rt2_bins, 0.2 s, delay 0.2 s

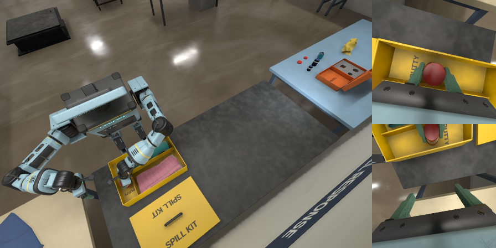R 435 -277 1018, -1 0 -100, 100 2 -1, 99. L 459 -133 886, 0 -41 -91, -100 0 0, 47. Base. Camera 909 141 1973, -48 23 -85, 52 86 -6

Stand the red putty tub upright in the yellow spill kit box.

0 128 128 128 128 128 128 26 128 128 124 128 128 128 170 128 128 128
